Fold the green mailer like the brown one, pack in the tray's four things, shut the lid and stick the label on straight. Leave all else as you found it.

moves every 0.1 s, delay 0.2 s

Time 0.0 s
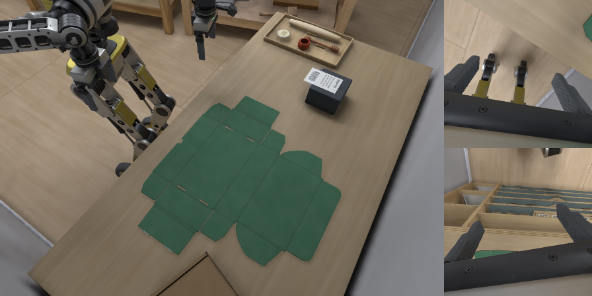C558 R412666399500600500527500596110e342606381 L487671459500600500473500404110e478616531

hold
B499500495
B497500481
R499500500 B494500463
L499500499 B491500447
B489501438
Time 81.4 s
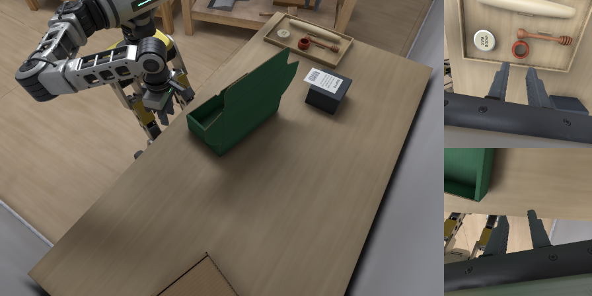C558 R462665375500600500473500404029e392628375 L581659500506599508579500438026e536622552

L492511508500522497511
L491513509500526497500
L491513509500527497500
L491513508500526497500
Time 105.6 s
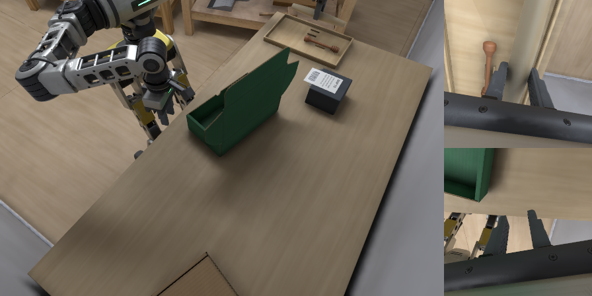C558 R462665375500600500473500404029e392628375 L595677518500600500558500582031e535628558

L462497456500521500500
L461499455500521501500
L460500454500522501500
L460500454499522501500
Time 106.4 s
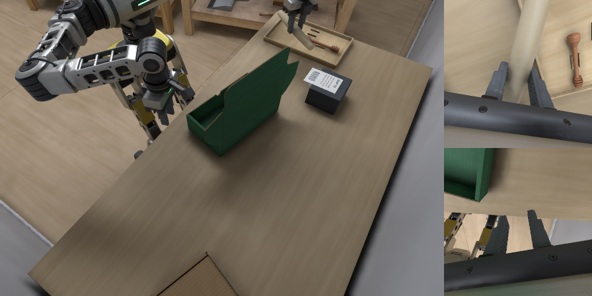C558 R462664376500600500473500404029e392627375 L565671482501600500593499536031e537622550

L461499455499521501500
L461499455499522500500e501488462
L461499455500522500500e499488459
L461499455500521500500e497491456
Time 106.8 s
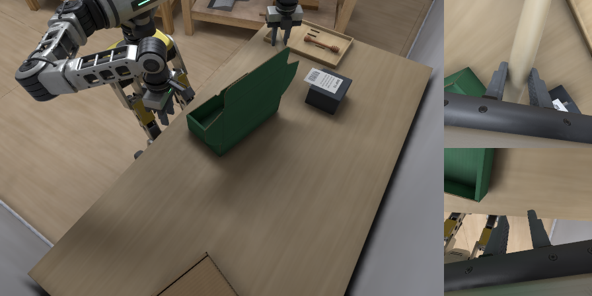C558 R462665375500600500473500404029e392627375 L548671463500600500600500505031e539618536

L462500456500521500500e495495455
L462499456499521500500e491494454
L461499455499521501500
L461499455500521500500
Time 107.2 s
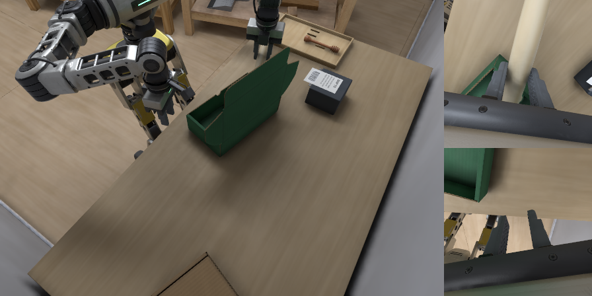C558 R462665375500600500473500404029e392628375 L532671444501600501596500473031e538614518

L461500455500521500500
L462500456499521500500
L464505458499520500500
L468511463500518500500
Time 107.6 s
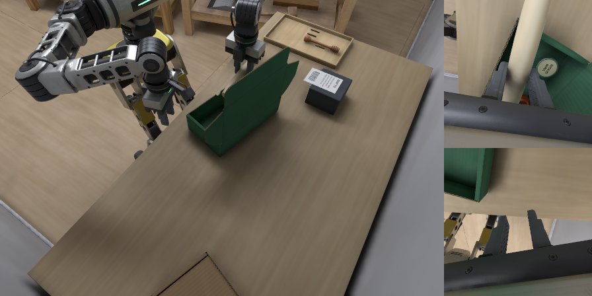C558 R462665375500600500473500404029e392628376 L515671424500600501583500444031e532613497

L479524477500511500500
L491534490499505500500
L499539498e502516496
L501538500e502515497
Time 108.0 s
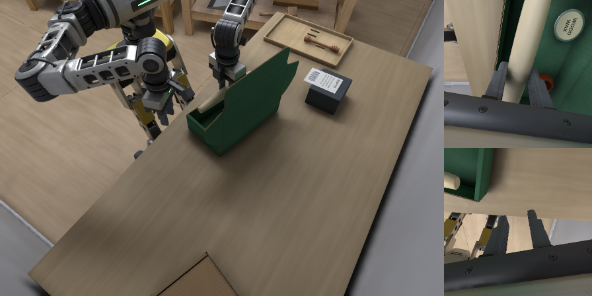C558 R462665375500600500473500404029e392628375 L504678411500600501569500428031e523617481

L500533500e501513497
L500528501e501513497
L501520501
L501514501
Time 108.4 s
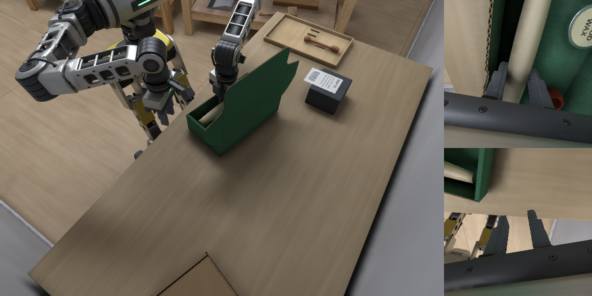C558 R462665375500600500473500404029e392628375 L504694411500600500569500427031e524624479

L501507500
L500502500
hold
hold
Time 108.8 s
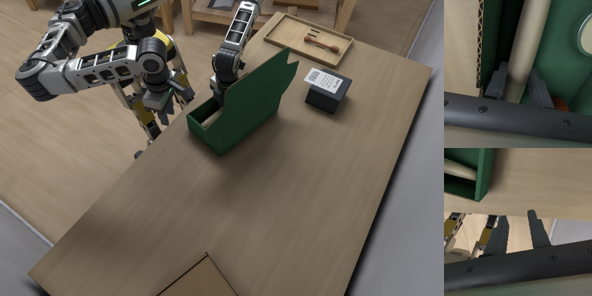C558 R462665375500600500473500404029e392628375 L504699411500600500569500427031e524627478

L500500500500500500510
L500500500500500500508
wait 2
L500495500
L500486500
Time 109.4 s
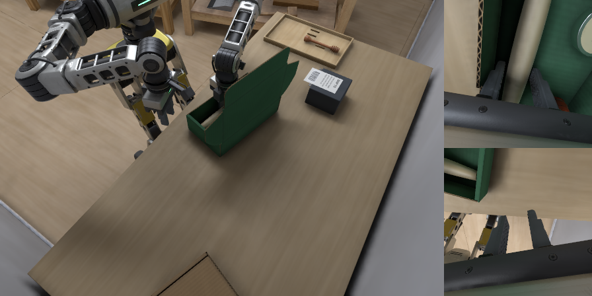C558 R462665375500600500473500404029e392628375 L504699411500600500569500427039e524627478

L500476500
L500469500
L502461502500501500500
L507454507500503500500
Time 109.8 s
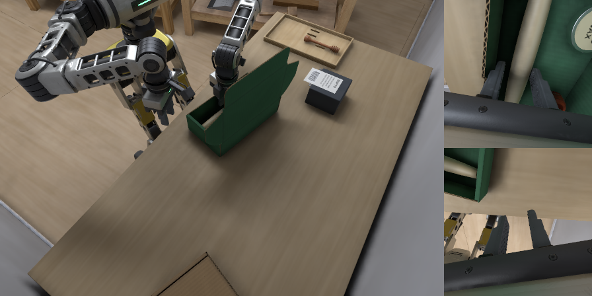C558 R462665375500600500473500404029e392628375 L504693411500600500569500427039e524625479

L518461516501507499500
L532479528501512498500
L541494536500515497500
L543501539500517497500
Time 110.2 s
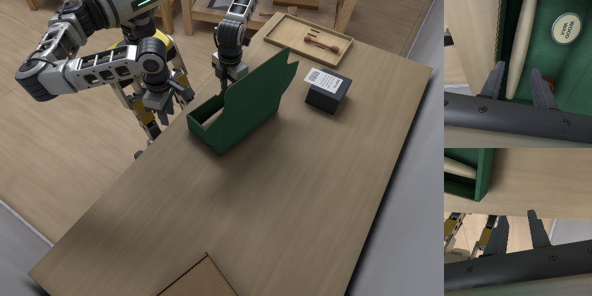C558 R462665375500600500473500404029e392628375 L507676414501600500565499424039e526617484

L543503539501517497500e519500542
L543504538501517497500
L543503538501517497500
L543503539501517497500
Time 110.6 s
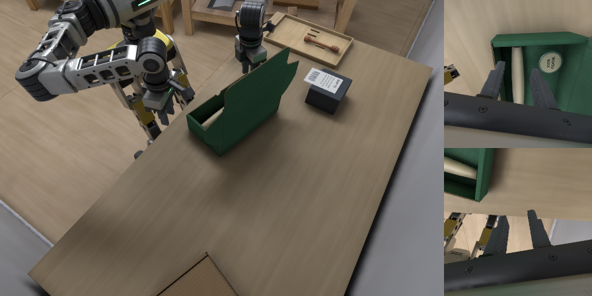C558 R462665376500600500473500404029e392628375 L525675430505600499545497411039e535616502

L543503539501517497500
L543503538500517497500
L543503538500517497500
L543503538501517497500e500506537
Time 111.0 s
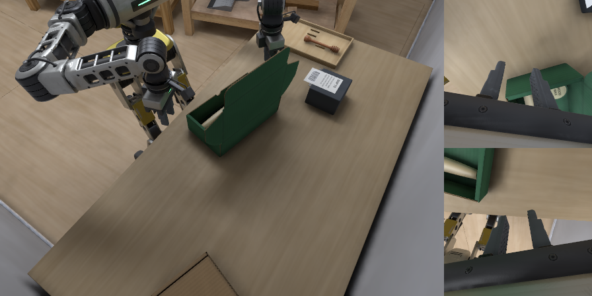C558 R462665375500600500473500404029e392628375 L543676447509600498521496402039e540619520

L543503538501517497500
L543502538501517497500
L543502538500517497500
L543503538500517497500
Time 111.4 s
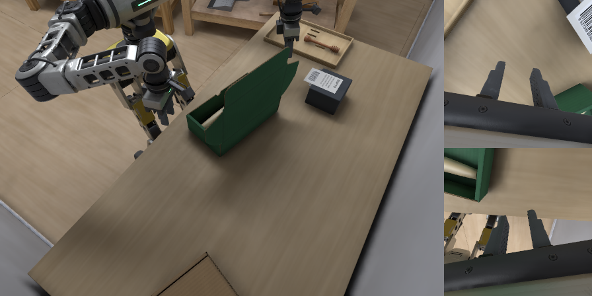C558 R462665375500600500473500404029e392628375 L559678461512599496499496400039e540623537

L543503538501517497500
L543503538501517496500
L542503537500517496500e496503515
L542502537500517497500
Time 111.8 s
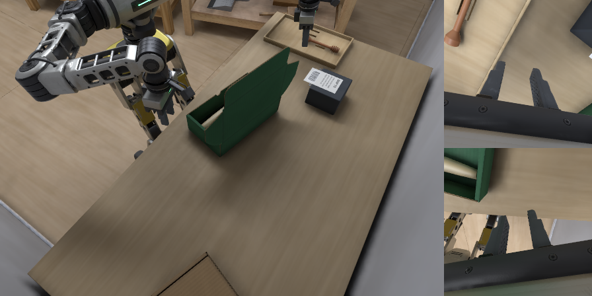C558 R462665375500600500473500404029e392628376 L577679478514599493475497403039e539627548

L536501532501515497500
L527502524501511498500
L517501514500507498500
L507500506500503499500
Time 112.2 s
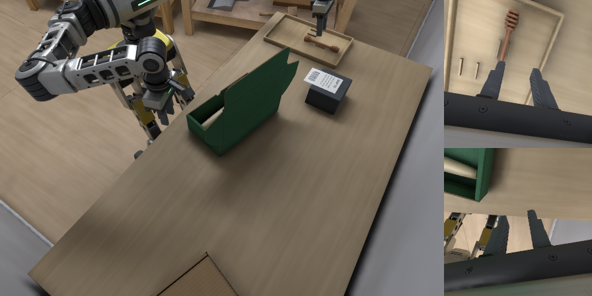C558 R462664375500600500473500404029e392628375 L597680496517598489450499413039e537629553

hold
hold
hold
L500509499500500500490
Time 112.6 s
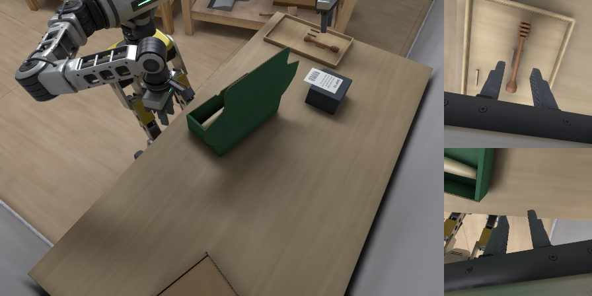C558 R462665375500600500473500404029e392628375 L601680500517598488445500417039e537630553

L500517499
L500524499
L500526499500499500500
L499526500
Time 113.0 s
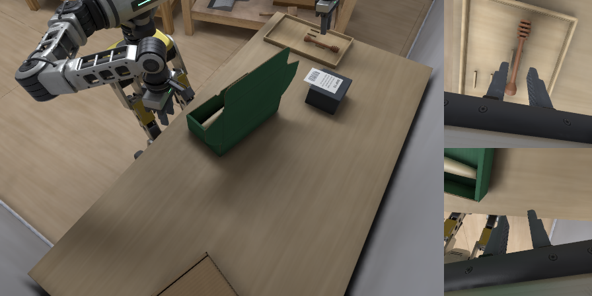C558 R462665375500600500473500404029e392628375 L601683499517598488445500417029e537631553

L499522500
L500517500
L500513500
L500507500
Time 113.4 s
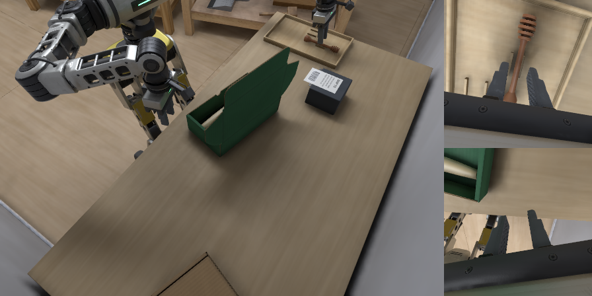C558 R462665375500600500473500404029e392628375 L601693499517598489445500416029e538633553

L500502500
hold
hold
L500501500500500500471
hold
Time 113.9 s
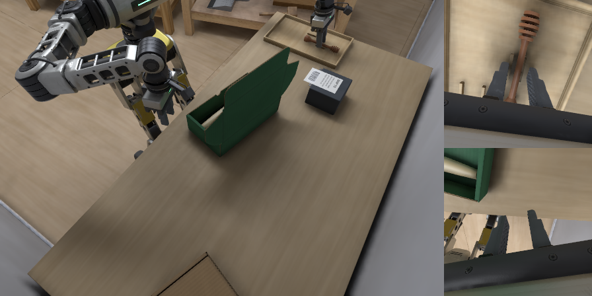C558 R462665375500600500473500404029e392628375 L601698499517598489445500416029e538634553

hold
hold
hold
hold
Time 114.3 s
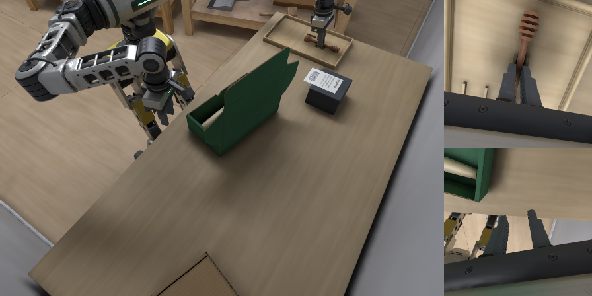C558 R462665375500600500473500404029e392628375 L601698499517598489445500416008e538634553

L500491500
L500480500
L500467499
L499459499
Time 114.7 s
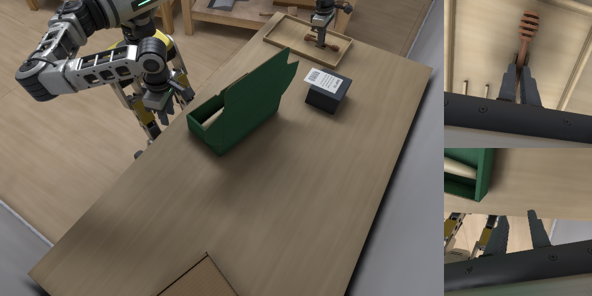C558 R462665375500600500473500404029e392628375 L601695499517598489445500416008e538634553

L494453494500498500500e499483498
L487454486501495500500e499484496
L475468474501490500500e501488493
L466486465500486500500e502491491
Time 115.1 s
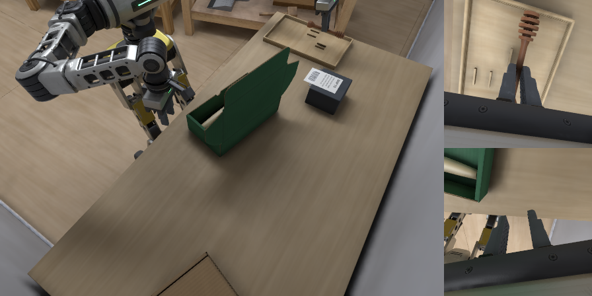C558 R462665376500600500473500404029e392628375 L599678497518598489447500415008e537630553

L462497459500484500500
L461500458500484500500
L460500459500484500500
L460500459499483501500
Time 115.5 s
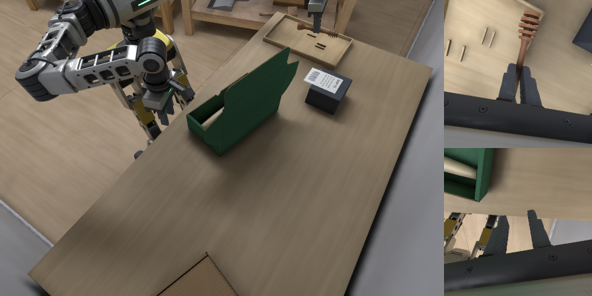C558 R462665375500600500473500404029e392628375 L585671482520598493465501406008e538625549

L460500459499483501500
L460500459500484501500e502488464
L460500459500484500500e500487461
L460499459499483500500e498489458
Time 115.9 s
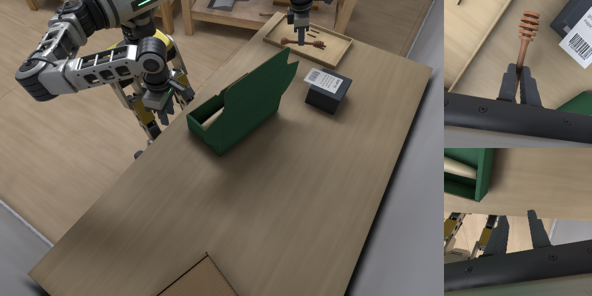C558 R462665375500600500473500404029e392628376 L568671465521598498489501401008e540622538

L460500459499483500500e496492456
L461499459499484500500e492491453
L460500459500484500500
L460500459500484500500
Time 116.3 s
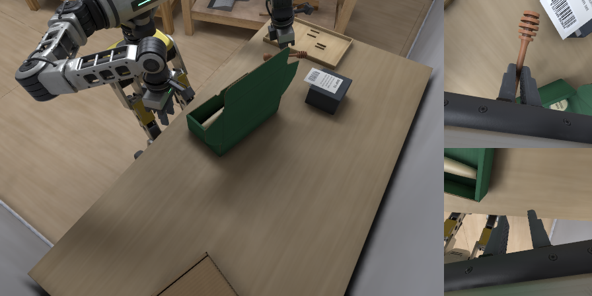C558 R462664375500600500473500404029e392627375 L551671447521598503513500401008e539617520

L460500459499484500500
L460499459499484500500
L460499459499484500500
L460500459500484500500
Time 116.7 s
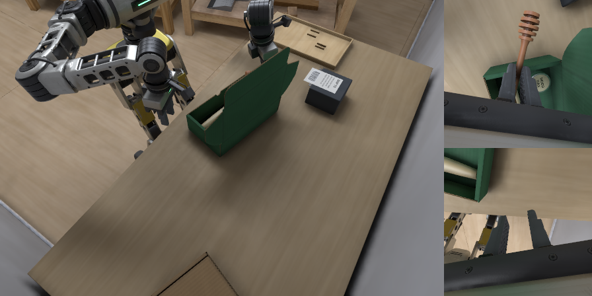C558 R462665375500600500473500404029e392628376 L534671429520598508536500407008e533615499

L460500459500484500500
L461501459500484500500
L464507462499485500500
L469515468499488500500
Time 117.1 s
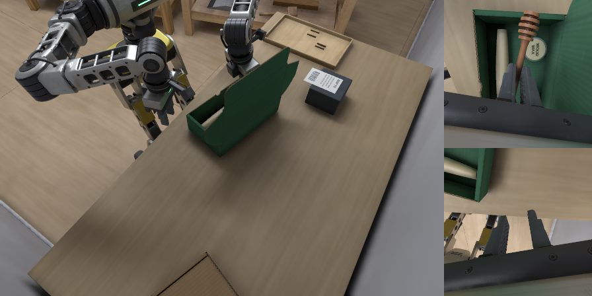C558 R462665375500600500473500404029e392628376 L517671411517598513557501418008e521616478

L481526481499493500500
L493534492499497500500
L500538499
L501538500500500500500
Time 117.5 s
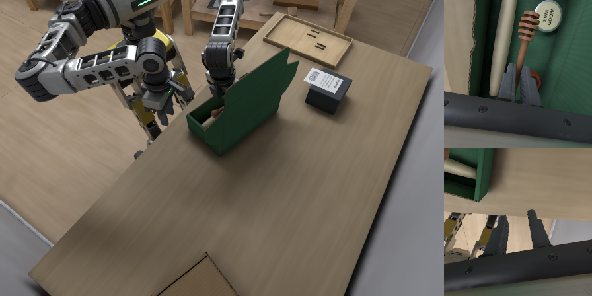C558 R462665375500600500473500404029e392628376 L506679400515598515569500427008e506622464

L501532500
L500526500
L500519500
L500513500
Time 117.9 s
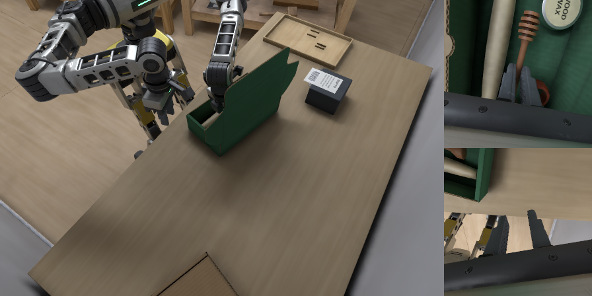C558 R462665375500600500473500404029e392628376 L507692400515598515569500428008e507630463

L500507500
hold
hold
R500500500500500500540 L500501500500500500510
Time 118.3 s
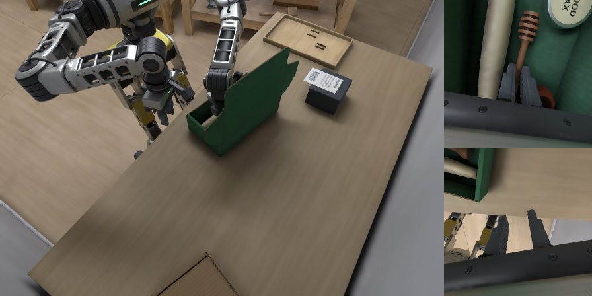C558 R462664376500600500473500404029e392628375 L507698400515598514569500428009e507633463

hold
L500501500
hold
L500498500
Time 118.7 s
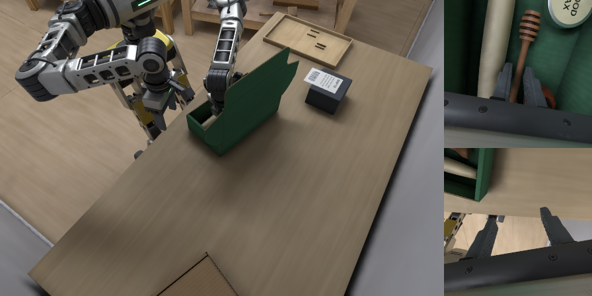C558 R462665376500600500473500404069e392628375 L507699400515598514569500428019e507633463

L500490500
L500481500
L500474500
L500469500
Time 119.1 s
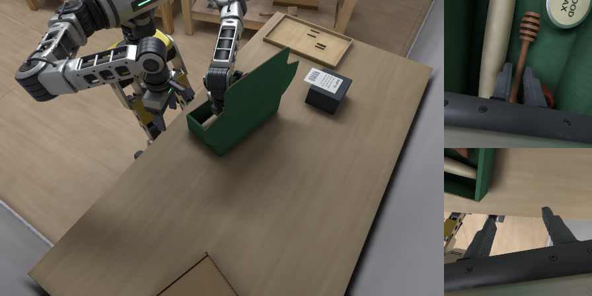C558 R462664375500600500473500404069e392628376 L507696400515598514569500428019e507632463

L502460502500500501500
R502499500500499500500 L506453506499500502500
R509492503498494500500 L515457516496500504500e523471524
R518483506495489499500e516482504 L524467525493500507500
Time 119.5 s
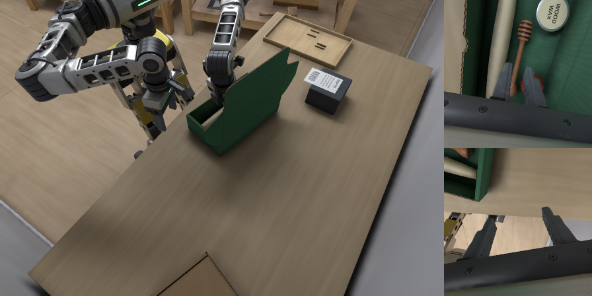C558 R462664375500600500473500404069e392628376 L507681401514598514569500428019e507626464

R530473511491482498500e525474508 L531475532492500509500
R538466513489477497500e532473511 L533479535491500510500
R542463514488474497500e534471515 L533481535491500510500
R543461514488473497500e533468519 L533481535491500510500
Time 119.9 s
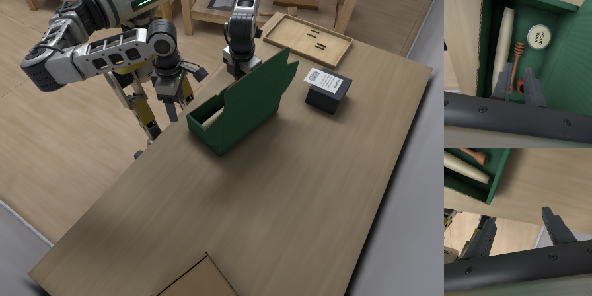C558 R472656379503600491493491401069e399621377 L517667412504600504569500427019e521616478

R543461515488473497500 L534481533491500511500
R543461515488474497500 L536480530491500511500
R544461515488474497500 L541480520491500510500
R544463513489474497500 L544480509491500510500
